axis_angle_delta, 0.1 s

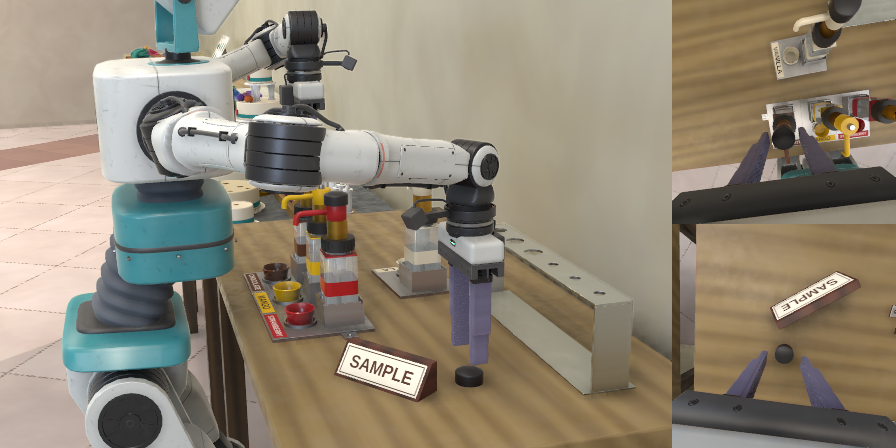R 417 -413 875, 0 -1 -100, 0 100 -1, 61. L 300 110 1036, 0 1 -100, 0 -100 -1, 53. Base. Camera -24 -1520 1364, 22 94 -25, 97 -23 -3

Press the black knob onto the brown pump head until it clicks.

right position: 0.0 0.0 0.0
left position: 0.0 0.0 1.7
base: 0.0 0.0 0.0
